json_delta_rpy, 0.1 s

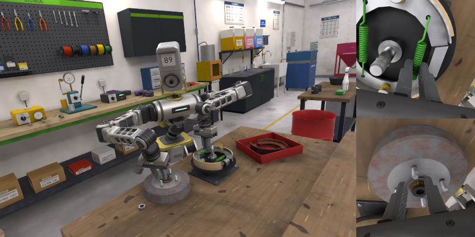R 469 -288 96, -24 24 -94, -71 -70 0, 28. L 381 -6 104, 3 0 -100, -94 -33 -3, 11. Base. Camera 1226 -518 567, -88 39 -28, 43 90 -10

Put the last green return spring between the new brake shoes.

{"left": {"position": {"x": 0.0, "y": -0.4, "z": -3.8}, "grip": 0.05}}
